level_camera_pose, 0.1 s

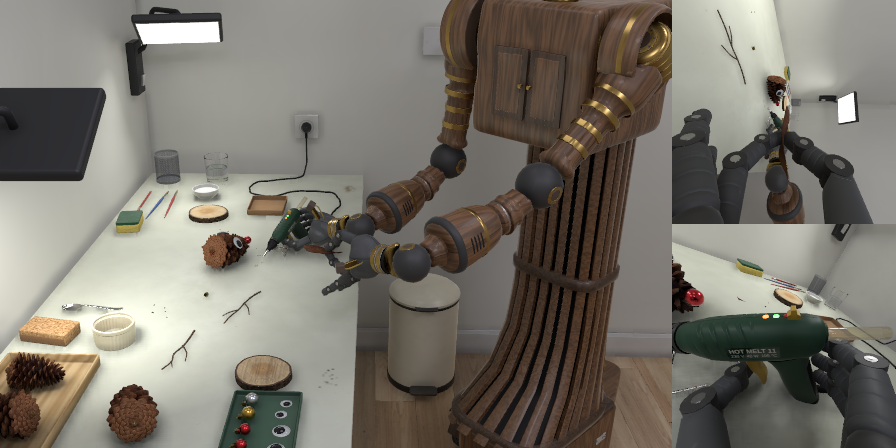R -119 824 1912, -76 27 59, 43 -46 78, 63, tips 0 -41 145, 23 39 147, 0 39 146, -23 41 147. L -14 697 1500, -68 22 70, -7 -97 23, 0, tips 0 8 144, 23 -86 142, 0 -6 147, -23 -86 142. Camera 860, 0 39 92, 100 0 0
R470706728424527559543454578063t500500500i500500500m500500500r500500500 L497674625432522570493403523000t500500500i500500500m500500500r500500500

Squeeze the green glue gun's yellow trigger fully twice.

R470706728424527559543454578062i500501500r500498500 Lt500495497m500507497
